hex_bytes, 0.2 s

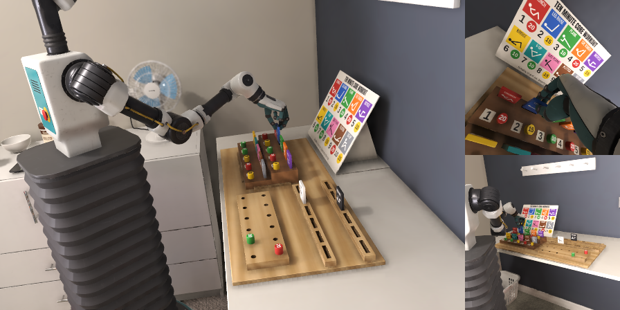R 110 545 1500, 5 100 3, 100 -5 1, 3, tips 15 36 124, 23 54 126, 6 55 125, -10 43 56, -22 42 51. Base. Camera 1574, -5 39 92, 99 12 0

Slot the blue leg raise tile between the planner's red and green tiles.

7F97FE85F800800800FFF800800800800800800800800800800800800800800800800800800
